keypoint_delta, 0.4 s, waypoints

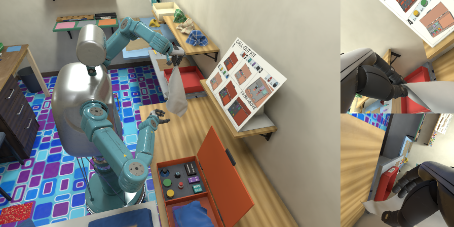R -29 811 879, 72 47 50, -57 0 82, 39, tips 15 20 124, 21 74 125, 4 74 125. L 31 558 1027, -6 93 37, -81 17 -57, 0, tips 15 -40 125, 22 -50 126, 6 -46 124. Base. Camera 1012, 0 66 75, 100 0 0

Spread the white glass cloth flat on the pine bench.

R500500500503500496497500504t500500500i500500500m500500500 L500500500497500497504499502t504468485i497522490m499508496 B500500500
